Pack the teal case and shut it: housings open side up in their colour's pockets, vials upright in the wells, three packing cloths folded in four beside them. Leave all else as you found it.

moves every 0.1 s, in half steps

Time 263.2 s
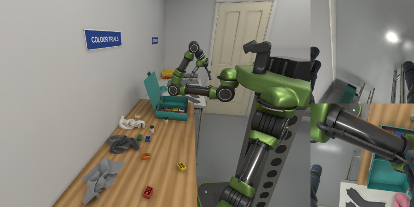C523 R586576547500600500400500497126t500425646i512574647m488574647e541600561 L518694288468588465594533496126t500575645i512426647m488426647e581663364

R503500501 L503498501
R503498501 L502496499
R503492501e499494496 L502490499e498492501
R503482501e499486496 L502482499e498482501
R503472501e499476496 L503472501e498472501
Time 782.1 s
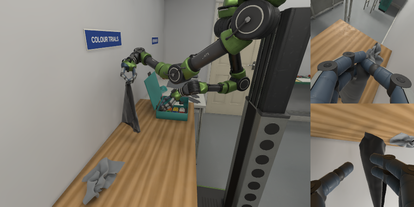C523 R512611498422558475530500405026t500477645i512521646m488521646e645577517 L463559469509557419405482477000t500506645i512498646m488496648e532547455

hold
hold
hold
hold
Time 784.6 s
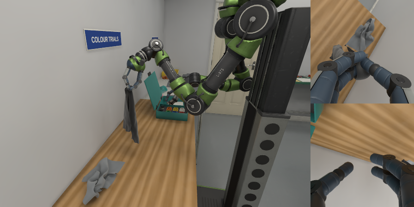C523 R523609515439579492533516407026t500477645i512521646m488521646e648576511 L469559434474588460411463475000t500505645i512497647m488496648e550576424

R514496538507496468500 L517498442520506498500
R514498538506496467500 L519500441520506496500
R513500540508496466500 L519500441522504495500
R513500540508496466500 L520500443522504495500
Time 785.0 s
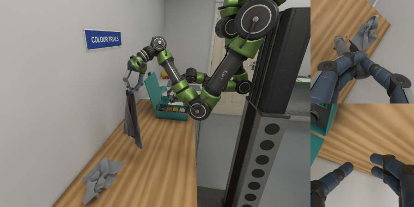C523 R526609521456589494538512408026t500477645i512521646m488521646e641579505 L472559425475593472409467474000t500505645i512497647m488496648e552578417

R513502542506496467500 L520500443522506495500
R513502542506496467500 L522500445522506495500
R513502546506496467500 L523500447522506495500
R511502547508496466500 L523500447522506495500
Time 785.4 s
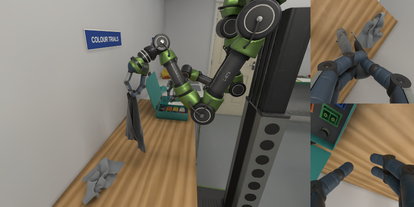C523 R528609529474597496543508410026t500477645i512521646m488521646e631582503 L475559416477596485408473473000t500505645i512497647m488496648e553579411

R511504549507496464500 L525502446520506496500
R511506547506496467500 L523502448520506496500
R509504541505498471500 L522502457518504496500
R508504533503498478500 L517502467514502498500
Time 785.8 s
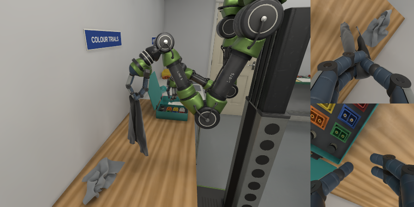C523 R530610537494600499546502411026t500477645i512521646m488521646e621584503 L479560407479598497406479473000t500505645i512497647m488496648e555581404

L512500479508502499500
hold
R503500501501500497500
hold
